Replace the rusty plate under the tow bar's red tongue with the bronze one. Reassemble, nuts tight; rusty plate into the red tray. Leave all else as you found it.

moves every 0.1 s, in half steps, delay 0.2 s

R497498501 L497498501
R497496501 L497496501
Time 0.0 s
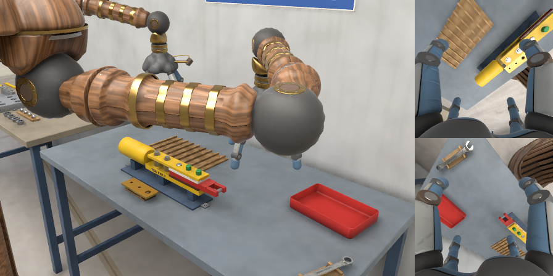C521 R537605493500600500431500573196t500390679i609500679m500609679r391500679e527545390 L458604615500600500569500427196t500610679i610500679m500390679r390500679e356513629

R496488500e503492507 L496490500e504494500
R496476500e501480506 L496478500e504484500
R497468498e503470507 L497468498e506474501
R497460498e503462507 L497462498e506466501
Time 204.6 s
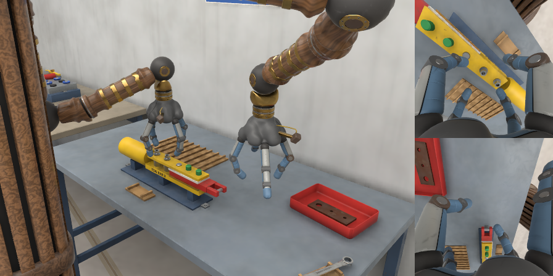C521 R538629506500600501400500501080t500450679i644500660m500549679r356500660e560503420 L464637576500600500441500420104t500567679i556500679m500444679r444500679e369598546

L496500500500410500500t500488500i487500500m500513500r513500500
L496498500500414500500t500487500i487500500m500513500r513500500
L496498500500414500500t500487499i487500499m500514499r514500499
L496498500501416498500t500487499i487500499m500514499r514500499
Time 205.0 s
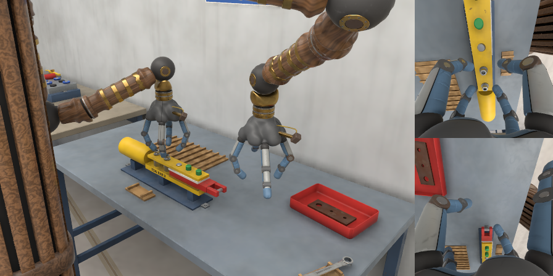C521 R538629506500600501400500501080t500450679i644500660m500549679r356500660e560503420 L464637576499600500507500400072t500551679i541500679m500459680r460500680e369598545

L497498501501416498500t500488500i494500500m500506500r506500500
L497498501498412499500t500489500i495500500m500505500r505500500
L496498500498410499500t500489500i496500500m500504500r503500500
L496500500500412500500t500499499i495500498m500505498r505500498
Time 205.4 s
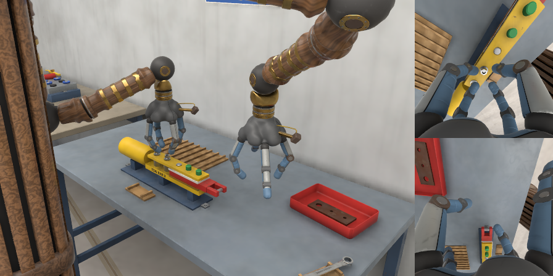C521 R538629506500600501400500501080t500450679i644500660m500549679r356500660e560503420 L464637576500600500568500426045t500535679i530500679m500470679r471500679e369598545

L496500500500414500500t500497498i490500496m500510496r510500496
L497498498500420500500t500496500i499500500m500501500r501500500
L497498501500432500500t500497500i499500500m500501500r501500500e500498507
L497502501501450498500t500496499i497500499m500504499r503500499
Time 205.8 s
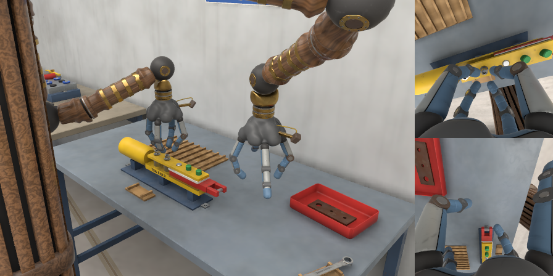C521 R538629506500600501400500501080t500450679i644500660m500549679r356500660e560503420 L464637576500600500597500476034t500531677i523500677m500477677r478500677e369598545

L496510500501474498500t500499501i502500501m500497501r497500501e495498516
L494518501500490500500t500500501i501500500m500499500r500499500e493500515
L496524500t500498500i497500499m500503499r503500499e495500511
L498526499t500499500i501500501m500499501r499500501e495498508
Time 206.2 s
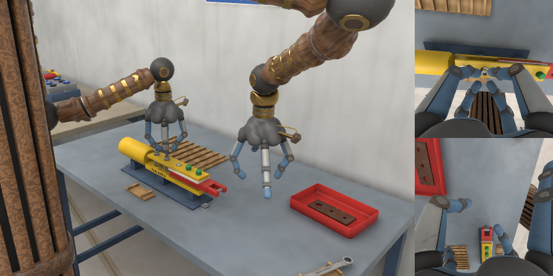C521 R538629506500600501400500501080t500450679i644500660m500549679r356500660e560503420 L464639576500600500600500507030t500527678i523500677m500477677r477500677e367598548

L498520499i503500501m500497501r497500501e497498505
L496512500i504500502
L496506500r497500501
hold
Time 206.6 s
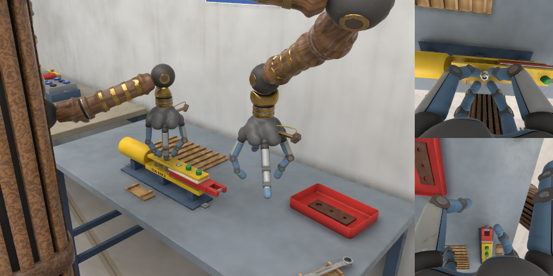C521 R538629506500600501400500501080t500450679i644500660m500549679r356500660e560503420 L464644576500600500600500508031t500526678i525500678m500475678r475500678e365597551

hold
L497498501
L499500502500502500500t500496500i495500500m500504500r505500500
L502502501500504500500
L502500501500506500500t500496500i495500500m500504500r505500500
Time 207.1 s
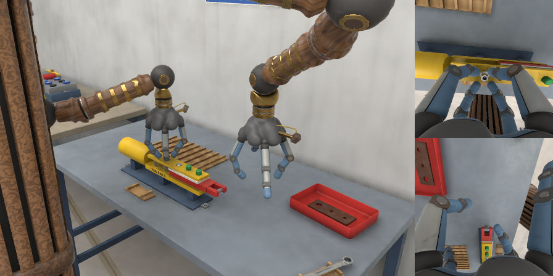C521 R538629506500600501400500501080t500450679i644500660m500549679r356500660e560503420 L464644576500600500600500508032t500526678i526500679m500474678r474500679e365597551

L498500499500506500500t500496500i494500500m500505500r505500500
L496500500500506500500t500496500i495500500r505500500
L497498501501512498500t500496500i494500500m500505500r505500500
L497498501501546498500t500496500i494500499m500505500r506500499
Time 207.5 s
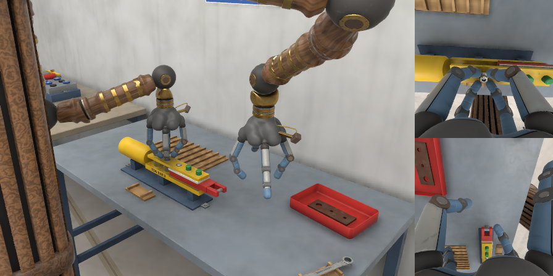C521 R538629506500600501400500501080t500450679i644500660m500549679r356500660e560503420 L464645576500600500600500503022t500520679i520500679m500479679r480500679e366597550

L496500500500582500500t500496500i494500499m500502500r501500499e498498518
L496500500500600500500t500499499i496500498m501503498r504500498
L497500501500606500500t500494496i490500494m501509494r511499494
L497500501500608500500t500490494i484500490m501516491r517499491
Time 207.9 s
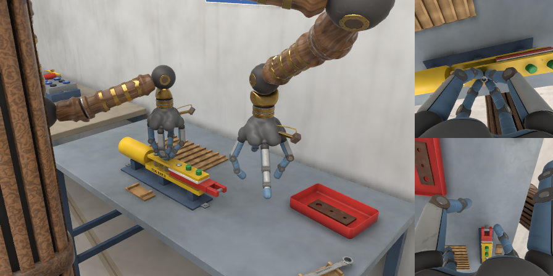C521 R538629506500600501400500501080t500450679i644500660m500549679r356500660e560503420 L464644576500600500592500460016t500517680i516500680m499482680r482501680e364597556

L494500501498606499500t500488493i482500489m501518490r519499489
L494498501498606499500
L496498502498606499500m501516491r518500490
L496498502500606500500r518501490
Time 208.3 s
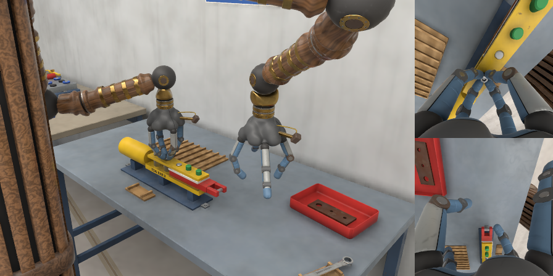C521 R538629506500600501400500501080t500450679i644500660m500549679r356500660e560503420 L464645576500600500542500409014t500517678i515501679m499484678r483500679e362593568

L496498502500606500500i483498490
L496498502497606501500
L496498502497606501500
L496498502498606499500e522430595
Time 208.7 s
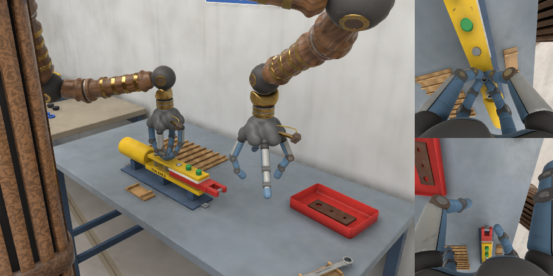C521 R538629506500600501400500501080t500450679i644500660m500549679r356500660e560503420 L464645576500600501462501407013t500517678i515502679m500484678r484500679e361584590

L496498502498606499500
L496498502500608500500
L496498502500608500500i482497490r518502490
L496498502498606499500
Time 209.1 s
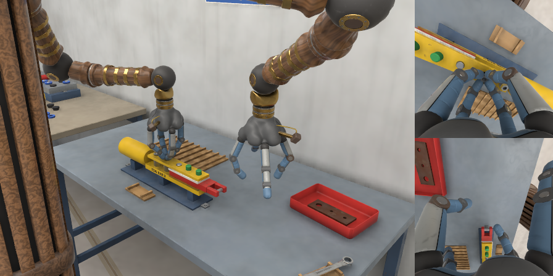C521 R538629506500600501400500501080t500450679i644500660m500549679r356500660e560503420 L464645576500600500403500475013t500516678i515501679m500484678r484500679e368565615

L498498503497606501500
L498498503499606502500e551420554
L498498503500606500500
L498498503498606499500
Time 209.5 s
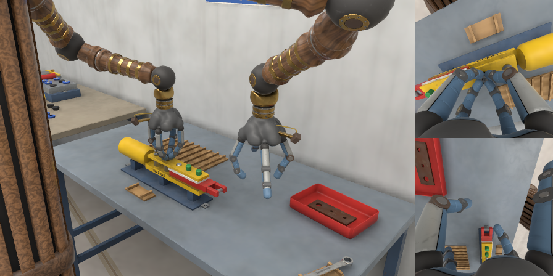C521 R538629506500600500400500501080t500450679i644500660m500549679r356500660e560503420 L464645576499600500416500554013t500516678i515501679m500484678r484500679e378549627

L498498503498606499500i481497489m500515492r517503490
L498498503500606500500e560420529
L498498503500606500500
L499500502500606500500
